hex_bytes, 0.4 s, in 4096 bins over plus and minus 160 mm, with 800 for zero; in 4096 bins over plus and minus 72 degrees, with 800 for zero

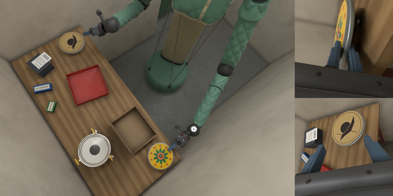R -291 976 723, -77 61 21, 52 40 76, 80. L 248 1159 -20, -79 16 -59, 13 99 10, 15. Base. Camera 2002, 9 96 27, 100 -9 0

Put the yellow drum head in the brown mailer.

69D5779DD84F7BE72D55984A52D7BD796886822FFF800800800
